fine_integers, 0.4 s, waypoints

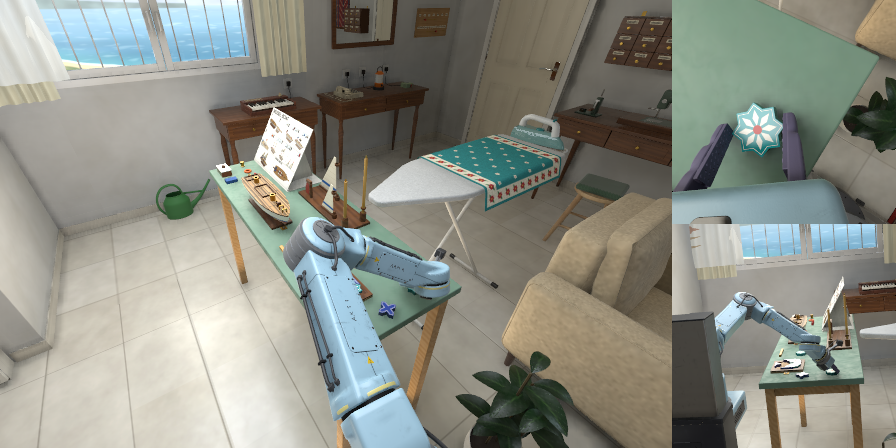R 455 -439 22, 42 -48 -77, -75 -66 1, 58. Base. Camera 16 139 724, 70 -42 -58, -51 -86 0
45464,-43914,2226,24750,-11082,8934,5807,0,0,0

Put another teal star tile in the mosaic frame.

45780,-43412,4469,24782,-11024,8944,5411,17,-5,0
